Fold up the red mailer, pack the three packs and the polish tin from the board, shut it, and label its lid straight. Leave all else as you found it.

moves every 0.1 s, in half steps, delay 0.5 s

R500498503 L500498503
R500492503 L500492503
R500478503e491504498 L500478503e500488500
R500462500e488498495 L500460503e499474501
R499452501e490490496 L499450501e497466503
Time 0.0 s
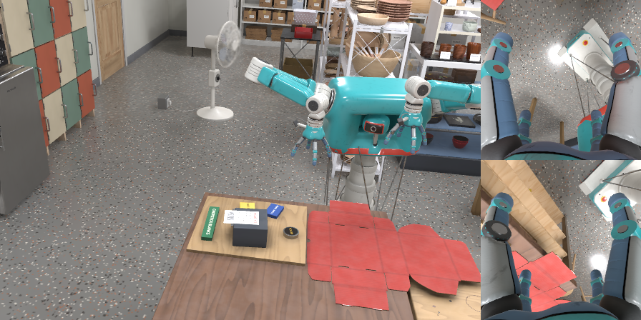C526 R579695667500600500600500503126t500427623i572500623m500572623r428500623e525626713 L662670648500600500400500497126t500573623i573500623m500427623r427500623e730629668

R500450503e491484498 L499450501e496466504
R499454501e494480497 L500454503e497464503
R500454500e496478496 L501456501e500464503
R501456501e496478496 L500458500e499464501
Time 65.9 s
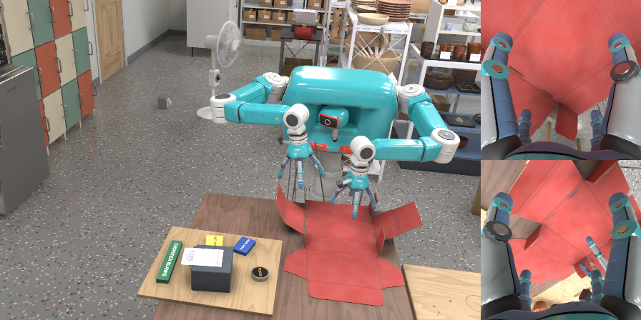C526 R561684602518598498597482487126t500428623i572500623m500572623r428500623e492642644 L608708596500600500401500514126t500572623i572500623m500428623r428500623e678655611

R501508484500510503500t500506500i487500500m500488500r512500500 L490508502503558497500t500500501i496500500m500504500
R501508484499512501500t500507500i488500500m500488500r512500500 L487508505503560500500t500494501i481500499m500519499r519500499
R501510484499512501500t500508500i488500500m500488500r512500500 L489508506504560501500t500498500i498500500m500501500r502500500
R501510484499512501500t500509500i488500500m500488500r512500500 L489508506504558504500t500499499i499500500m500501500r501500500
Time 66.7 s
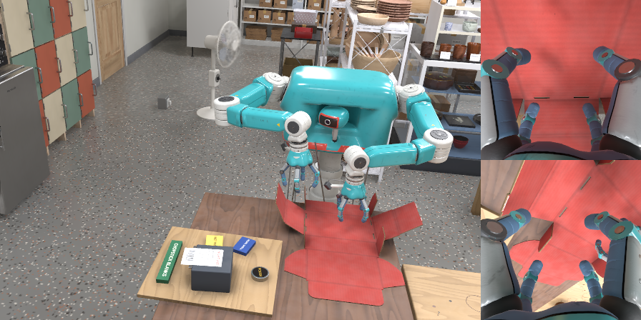C526 R560688595513599494595486471081t500449623i542500623m500544623r457500623e496643642 L607716595508600501444504583090t500554624i549500623m500451623r450500623e673655611

R504510484499512501500t500512500i494500500m500494500r506500500 L489534503500538503500
R501508484499512501500t500512500i496500500m500496500r504500500 L497524503
R502508486499510501500t500505498i489500496m500490496r510500496 L501516501
R504508484499512501500t500502500i498500500m500498500r501500500 L501514501
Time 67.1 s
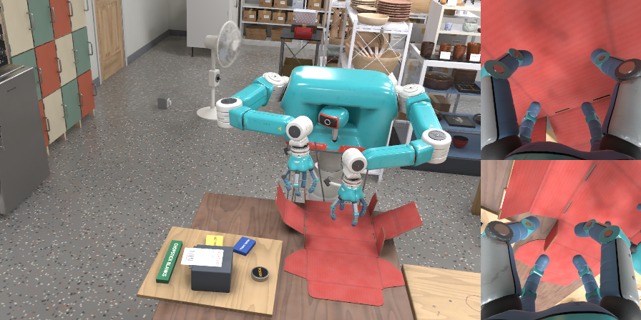C526 R560691591512599493592487462056t500461623i529500623m500530623r471500623e498645641 L604720596504600500486500599089t500552623i550500623m500450623r449500623e672656612

R504510484497512503500t500504499i495500498m500495498r505500498 L500512503
R504510484497510503500t500512495i487500493m500487493r514500493 L501516501
R502510483499510501500t500501501i501500501m500502501r498500501 L501518501r501500500
R502510480499512501500t500498502i506500503m500507503r493500503 Li502500501
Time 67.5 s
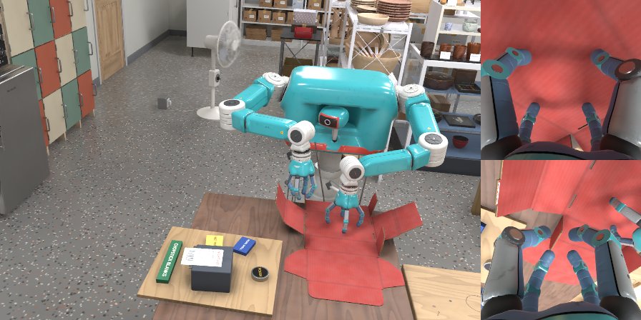C526 R560694587509599491588488455031t500476623i521500623m500520623r480500623e501646639 L602727596501600500514500599090t500552623i551500623m500449623r448500623e671660612

R503510481499512501500i509500504m500509504 Lm500499500
R502510483499512501500 Lr502500501
R502510483499512501500 Li503500501
R502510483497510500500
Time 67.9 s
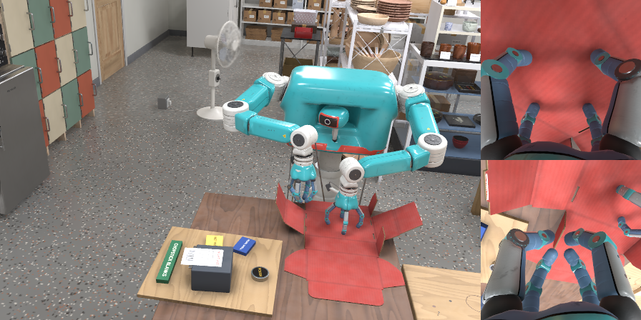C526 R561696584507599489584488448015t500483621i512500620m500512620r488500620e504647638 L602728596500600499514501599090t500552623i550500622m500449623r447500623e671661613

R503510481497510500500 Li503500502m500499501
R503512481499512501500 Li504500502r503500502
R503510481499512501500
R502510483499512501500 Lr504500501
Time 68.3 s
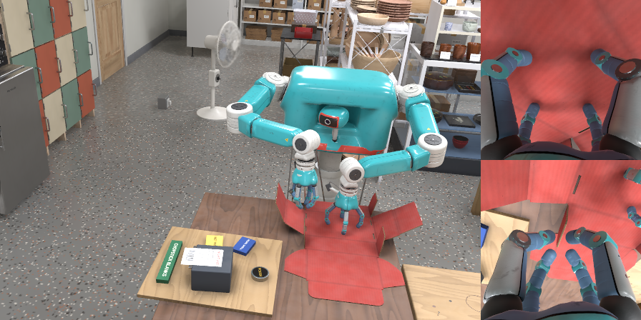C526 R562699580505599487579489440023t500482623i518500623m500518623r482500623e507648636 L602728596500600499514501599090t500552623i550500622m500448623r447500622e671661613

R502512483499512501500 Li505500501r504500501
R502512483497512503500 Li506500501
R502512483497510503500 Lr505500501
R502512483497510500500
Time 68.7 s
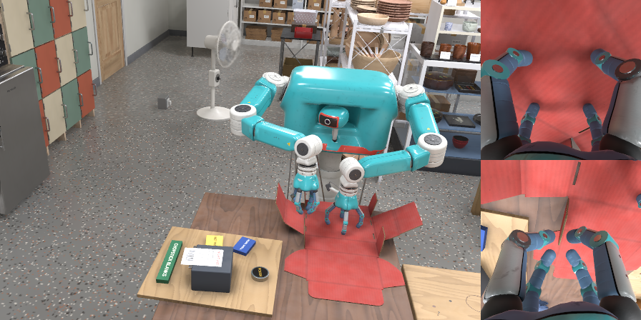C526 R562702576503599486574489434024t500481623i518500623m500518623r481500623e510649635 L602728596500600499514501599090t500552623i550500623m500448623r447500623e671661613

R501512484497512500500 Li507500501
R499514486499512501500
R501508490499508501500 Lm500500499
R501502496 Li508500500r505500501
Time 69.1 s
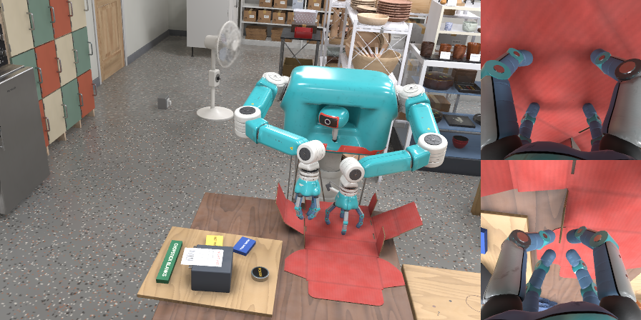C526 R563705572500599484568489427024t500481623i518500623m500518623r481500623e514650634 L602728596500600499514501599091t500552623i550500623m500448624r447500623e671661613

Lr506500501
Li508500500
Li508500500
Li508500500
